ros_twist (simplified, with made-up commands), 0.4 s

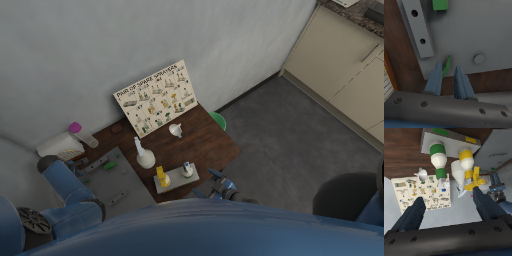R 249 -69 236, 59 58 -56, -70 71 0, 94. L 358 515 77, 0 0 -100, -97 -25 0, 25. Base. Camera 94 -7 990, 47 -5 -88, -10 -100 0

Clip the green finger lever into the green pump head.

right_twist: {linear: {x: 0.000, y: 0.000, z: 0.000}, angular: {x: 0.00, y: 0.00, z: 0.00}}
right_gripper: {position: 0.094}
left_twist: {linear: {x: -0.001, y: 0.000, z: -0.052}, angular: {x: 0.00, y: 0.00, z: 0.00}}
left_gripper: {position: 0.025}
cmd_vel: {linear: {x: 0.000, y: 0.000}, angular: {z: 0.000}}
